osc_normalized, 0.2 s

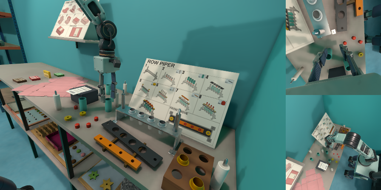R 475 -28 914, 0 0 -100, -100 1 0, 52. Base. Camera 89 -453 1165, 79 48 -39, 54 -83 8

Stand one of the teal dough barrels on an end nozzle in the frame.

[0.029, 0.027, 0.000, 0.003, 0.000, -0.102, 0.25, 0.000, 0.000, 0.000]
